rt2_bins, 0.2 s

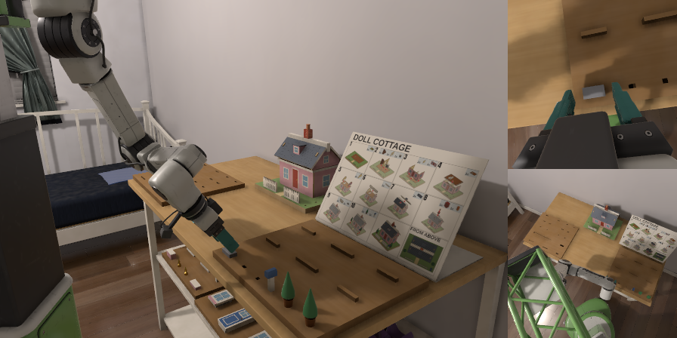R 256 -345 860, 31 -48 -82, -84 -55 0, 64. Base. Camera -625 -454 1314, 96 3 -29, 2 -100 -3

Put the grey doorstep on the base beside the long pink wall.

0 128 127 120 127 126 128 103 128 128 128
